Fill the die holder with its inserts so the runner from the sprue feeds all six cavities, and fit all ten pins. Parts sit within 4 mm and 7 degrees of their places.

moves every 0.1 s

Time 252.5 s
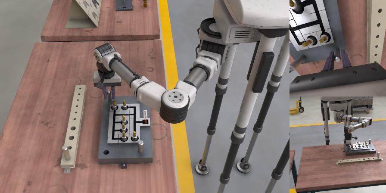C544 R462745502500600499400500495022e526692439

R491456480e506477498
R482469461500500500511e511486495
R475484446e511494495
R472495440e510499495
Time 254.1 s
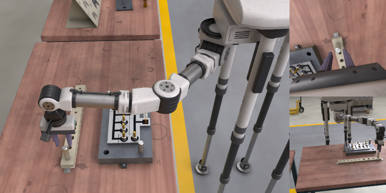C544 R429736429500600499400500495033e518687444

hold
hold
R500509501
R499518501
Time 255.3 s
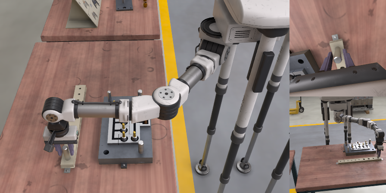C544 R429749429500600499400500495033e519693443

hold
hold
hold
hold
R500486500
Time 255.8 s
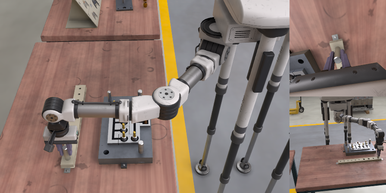C544 R429749429500600499400500495020e519693443

R504473501
R522466503e523483486
R544471504e544486475
R558478505e559493471
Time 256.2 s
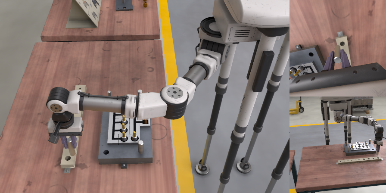C544 R435739430500600498400500495020e528688438

R562488506e561499475
R557496506e556501481
R548503506e547505487
R532507504e530503493
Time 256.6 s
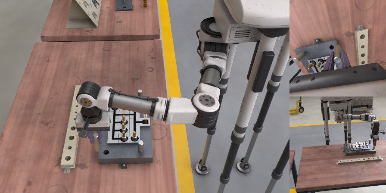C544 R460736433500600499400499495020e550688430

R519511502
R508508501
hold
hold
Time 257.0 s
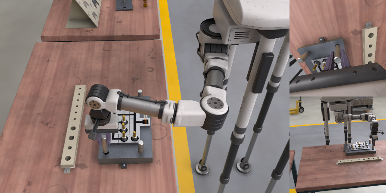C544 R465739434500600499400500495020e555690429

hold
R500503500
R500505500
R500507500
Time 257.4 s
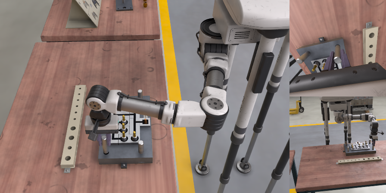C544 R465740434500600499400500495020e555690429

R500507500
R500508500
R500511500
R500516500
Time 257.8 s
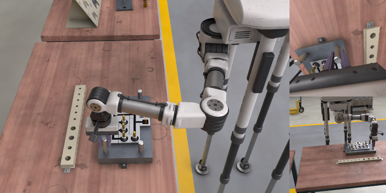C544 R465742434500600499400500495020e555692429

R500519500
R500523500
R500527500
R500528500
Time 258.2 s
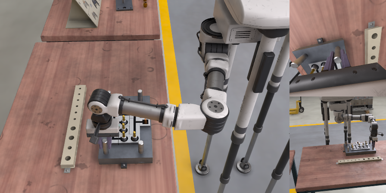C544 R465745434499600498400499495020e555694429

R500527500
R500523500
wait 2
R500518500
hold
R500519500
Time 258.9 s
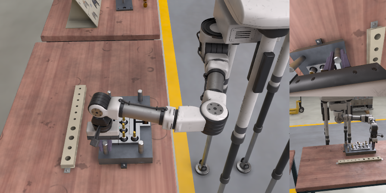C544 R465748434499600499400499495020e555696429

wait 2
R500509500e500500500
R500500500e499495500
R500498500
hold
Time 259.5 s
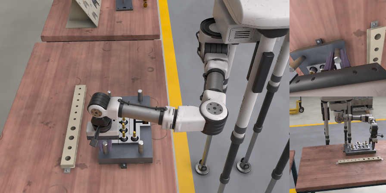C544 R465748434500600499400500495020e556695429

hold
R500500500500500500510
R500500500500500500508
hold
hold
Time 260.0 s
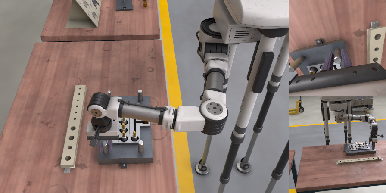C544 R465748434500600499400500495030e556695429

hold
hold
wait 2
R500478500
R501455502e496475501
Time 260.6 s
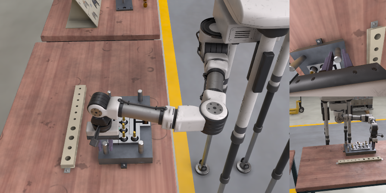C544 R465745434500600499400500495028e555694429

R501440513e495469502
R501440526500500499540e495464504
R500445532500500499540e494461506
R500455531500500500540e496455509
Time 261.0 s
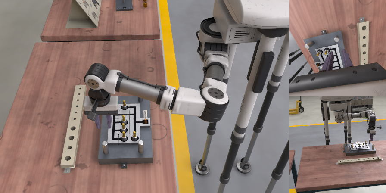C544 R465721442500600499400500495028e553679430

R500474526501500500540e498469507
R500491519501500500540e498485504
R499500510501500500540
R500501504500500500540
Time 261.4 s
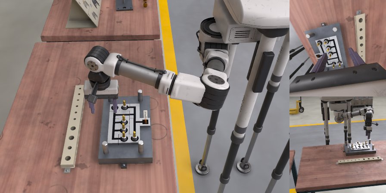C544 R465714451500600499400500495068e553670432

R500500501500500500540
R500500500500500500540
R500500499500500500528
hold
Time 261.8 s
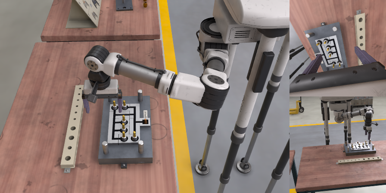C544 R465714451500600499400500495108e552670432

hold
hold
hold
hold
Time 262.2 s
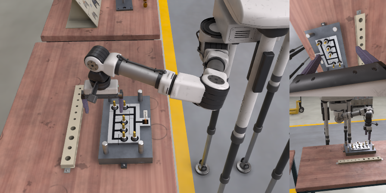C544 R465714451500600499400500495110e553670432

hold
hold
hold
hold
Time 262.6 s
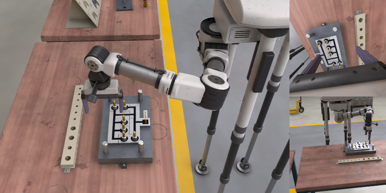C544 R465714451500600499400500495110e553670432

hold
hold
hold
hold
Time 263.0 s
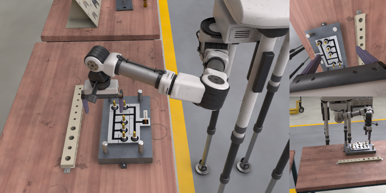C544 R465714451500600499400500495110e553670432

done
